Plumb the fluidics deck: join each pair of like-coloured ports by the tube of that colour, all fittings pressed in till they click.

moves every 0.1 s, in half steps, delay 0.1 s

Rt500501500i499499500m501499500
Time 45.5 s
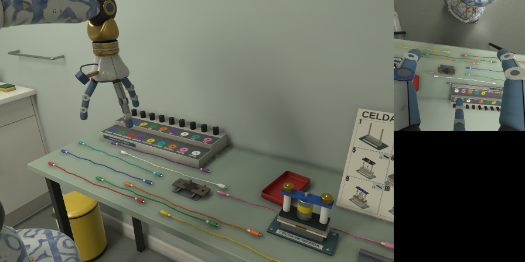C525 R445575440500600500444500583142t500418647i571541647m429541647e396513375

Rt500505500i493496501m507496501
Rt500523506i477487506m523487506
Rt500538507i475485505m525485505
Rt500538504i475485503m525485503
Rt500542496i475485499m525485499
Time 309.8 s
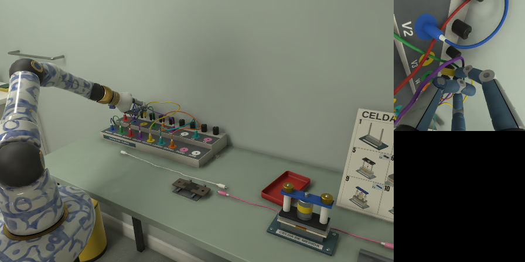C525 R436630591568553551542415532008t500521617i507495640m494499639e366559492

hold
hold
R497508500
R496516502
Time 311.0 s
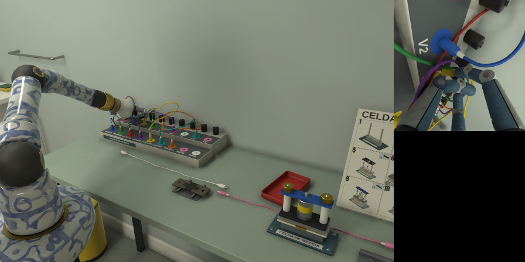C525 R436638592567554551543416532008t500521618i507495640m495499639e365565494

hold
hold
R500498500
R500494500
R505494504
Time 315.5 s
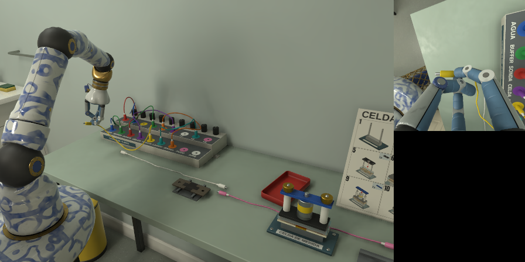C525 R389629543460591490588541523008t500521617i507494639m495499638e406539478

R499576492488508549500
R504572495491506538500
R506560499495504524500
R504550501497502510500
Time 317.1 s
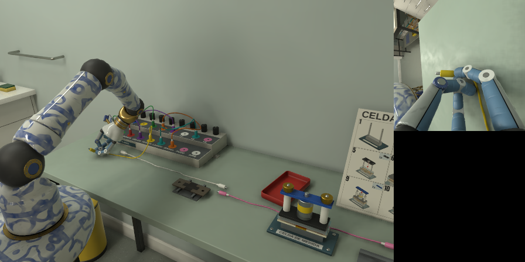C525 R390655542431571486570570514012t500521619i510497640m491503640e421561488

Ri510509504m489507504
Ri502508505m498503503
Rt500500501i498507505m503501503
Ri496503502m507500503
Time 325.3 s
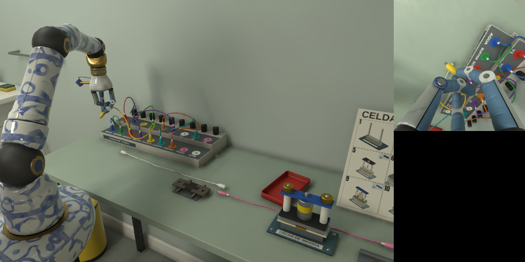C525 R404614557504600505556494583009t500521618i507498641m492498642e397534475

R551490552539462479500
R554498551540462480500
R554504551541460483500
R553508553541460489500
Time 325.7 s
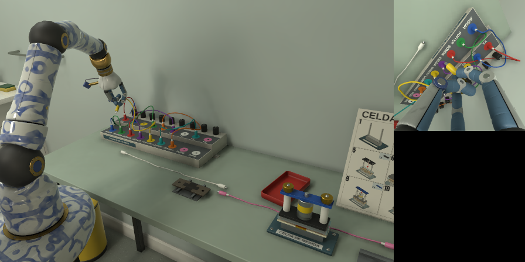C525 R415613569511593535527463589009t500522617i507498641m492498642e400531470

R554514551543460493500
R553524549544460496500
R550536546544460498500
R547546541542462502500
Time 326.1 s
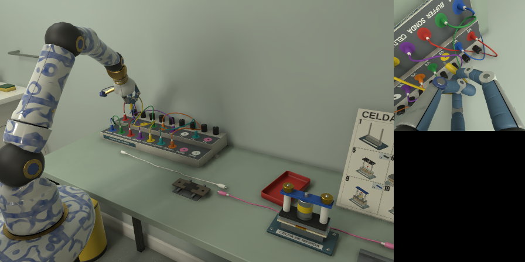C525 R426617581500577563500437577008t500522618i506498641m493497642e416535468

R538548532535470504500
R529544522525480504500
R515532514516490502500
R508520506
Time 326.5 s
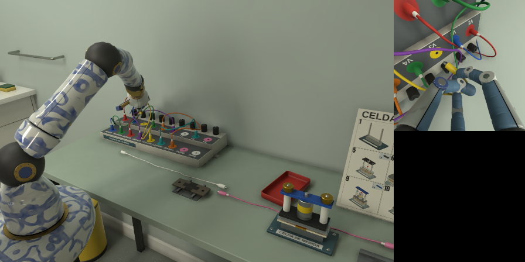C525 R431625587488564576489423563008t500522618i506498641m493497642e436548467

R502510501
hold
hold
hold
hold
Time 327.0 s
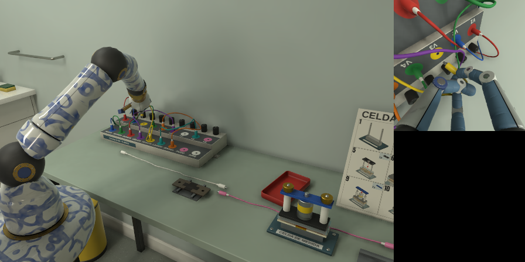C525 R432626587488563577489423562008t500522617i506498641m493497642e438550467

hold
hold
hold
hold
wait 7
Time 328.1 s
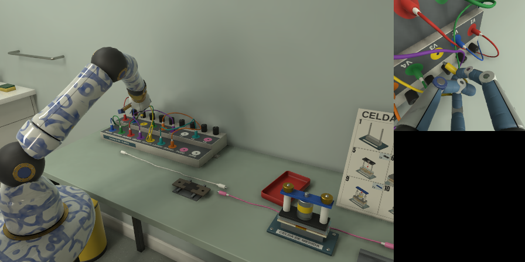C525 R432626587488563576489423562008t500522618i506498641m493497642e438550467

hold
hold
hold
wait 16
R500508503500498500500
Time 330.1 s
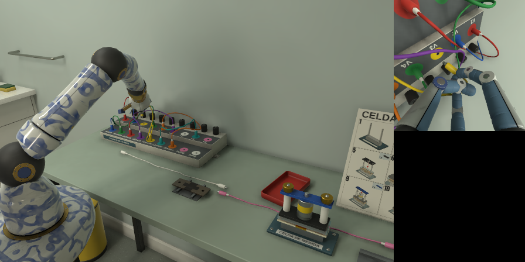C525 R432626587488563576489423562008t500522617i506498641m493497642e438550467

R500518507
R500530510500498503500
R499534512
R501530508
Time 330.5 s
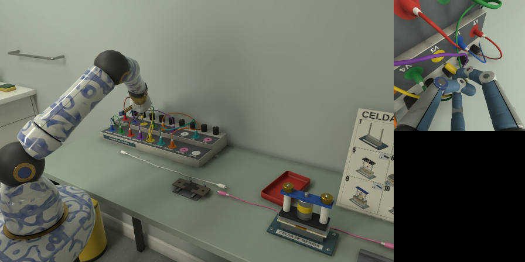C525 R432631589486563576489422562008t500522618i506498641m493497642e440555470

R501522506
R502514504
R500508503
hold
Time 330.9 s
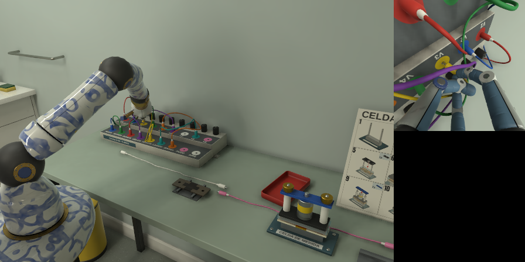C525 R432635590486563576489422562008t500522617i506498642m493498642e440557471

R500502500
Rt500499502
hold
R500502497t500500499
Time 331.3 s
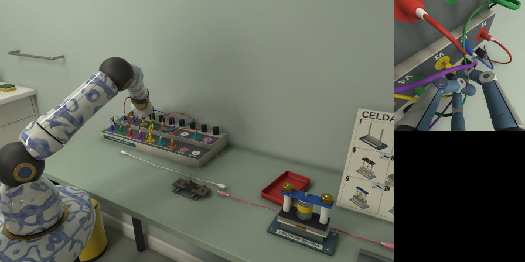C525 R432635590486563577489422562007t500521619i506499642m493498642e440557472

R502502491
R501504486
R500504480
R500504480
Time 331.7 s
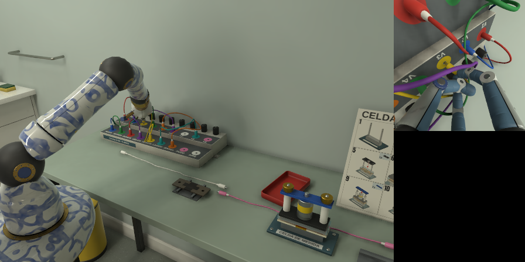C525 R432635589486563577489422562007t500521617i506501642m493500643e441556470

R500504487
hold
hold
hold
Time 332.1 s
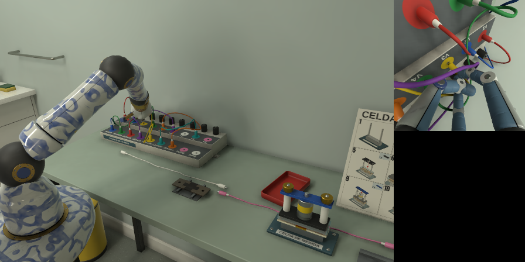C525 R432635587486562577489422562007t500521617i507501643m493501643e442556469

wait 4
R499510494
R500516493
R499520494
R500524497
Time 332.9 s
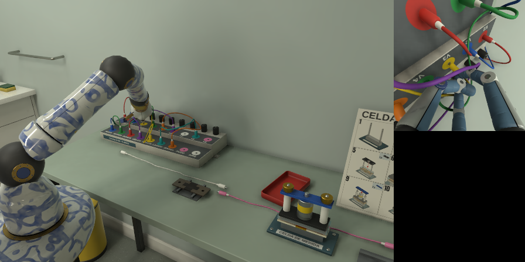C525 R432636586486562577489422561008t500521617i507503643m493503643e442556468

R498522499
hold
hold
hold
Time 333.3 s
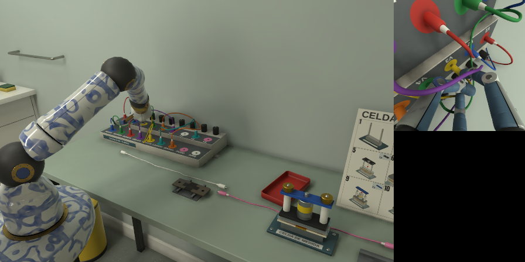C525 R432637586486562577489421561010t500521617i508505644m493506644e443557468

R501522496
R502528491
R501534488
R500538490
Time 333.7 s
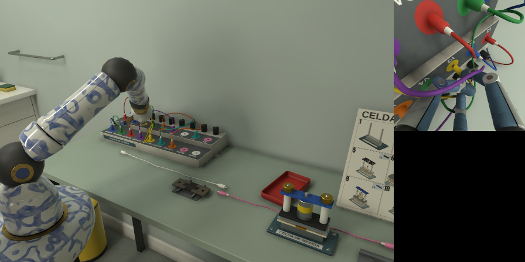C525 R433638584487561578489421560015t500521617i507510644m492510645e444557468

Rt500500501
hold
R500520500t500500502
hold
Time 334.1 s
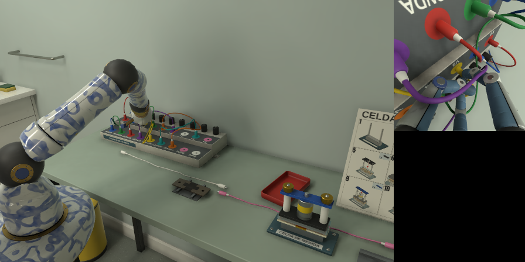C525 R432640584486561578489421560017t500521619i509509645m489511646e444558467

R500518500
R500510503
R500500507
R500494507
R498490506
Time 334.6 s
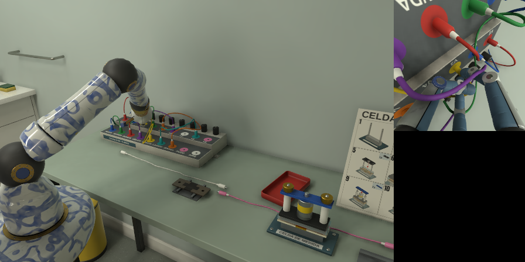C525 R432639585486562577489422561012t500521619i509503643m490505645e443557468

R499494504
hold
hold
hold
Rt500500498
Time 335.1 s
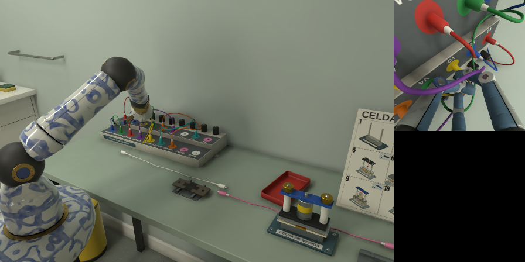C525 R433638585486563577489422562006t500521617i503497639m493501643e443556468

hold
R500500500
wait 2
Rt500500501
hold
Rt500500502i510511507m490509504
Ri513512507
hold
Rt500500498i509507503
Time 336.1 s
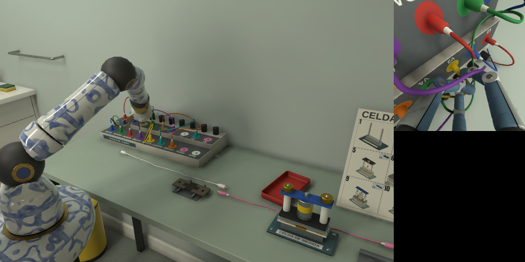C525 R432638585486563576489422562019t500521620i513507646m486508646e443557468

Ri504503502
Ri501501500
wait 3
Rt500500501
Rt500500502
hold
hold
R501494496
